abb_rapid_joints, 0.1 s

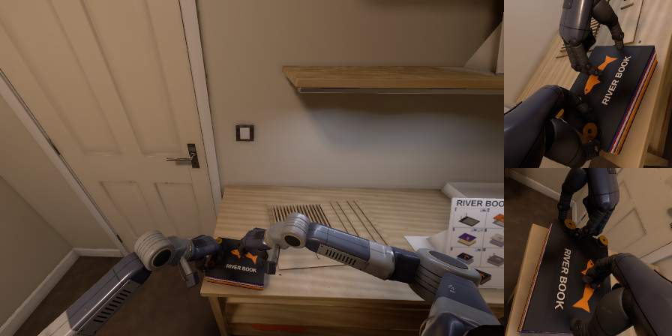R joints 47 62 -98 103 59 -52 2, 442 -50 66, 0 0 -100, 56 83 0, 51, tips 15 14 125, 24 80 126, 7 80 125, -10 40 66, -22 39 59. L joints 58 45 -89 108 50 -67 -5, 434 93 69, -1 0 -100, -65 76 0, 24, tips 15 -28 124, 24 -66 125, 7 -67 125, -10 -43 56, -22 -42 51. Torso joints 606. Base. Camera 119 -9 666, 82 -9 -57, -11 -99 0
T_ROB_R: MoveAbsJ [47.0,61.7,-98.0,103.0,59.2,-52.0,2.5], vmax, fine, tool0;
T_ROB_R: g_MoveTo 51.4;
T_ROB_R: Set_thumb [15.1,13.5,124.7];
T_ROB_R: Set_index [23.6,79.7,125.6];
T_ROB_R: Set_middle [6.7,80.2,125.3];
T_ROB_R: Set_ring [-9.9,40.0,66.0];
T_ROB_R: Set_little [-21.5,38.9,59.4];
T_ROB_L: MoveAbsJ [58.0,45.0,-89.0,108.0,50.1,-66.8,-5.4], vmax, fine, tool0;
T_ROB_L: g_MoveTo 23.6;
T_ROB_L: Set_thumb [14.7,-28.1,124.1];
T_ROB_L: Set_index [23.9,-66.3,124.8];
T_ROB_L: Set_middle [6.9,-66.9,125.1];
T_ROB_L: Set_ring [-10.2,-43.2,56.0];
T_ROB_L: Set_little [-21.8,-41.6,50.9];
Set_torso [606.3];
Set_base [0.0,0.0,0.0];

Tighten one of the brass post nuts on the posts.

T_ROB_R: MoveAbsJ [47.3,61.0,-98.9,102.4,58.7,-51.5,2.0], vmax, fine, tool0;
T_ROB_R: g_MoveTo 57.3;
T_ROB_R: Set_thumb [14.1,9.6,124.7];
T_ROB_R: Set_index [24.5,79.8,125.6];
T_ROB_R: Set_middle [6.2,83.2,126.1];
T_ROB_R: Set_ring [-10.1,40.1,65.5];
T_ROB_R: Set_little [-21.3,38.9,59.4];
T_ROB_L: MoveAbsJ [55.2,35.8,-89.5,114.0,22.4,-76.6,25.6], vmax, fine, tool0;
T_ROB_L: g_MoveTo 23.5;
T_ROB_L: Set_thumb [15.0,-28.2,124.0];
T_ROB_L: Set_index [23.9,-65.3,124.8];
T_ROB_L: Set_middle [6.9,-67.1,125.1];
T_ROB_L: Set_ring [-10.6,-42.7,55.5];
T_ROB_L: Set_little [-21.1,-40.7,51.4];
Set_base [-0.1,-0.1,0.0];
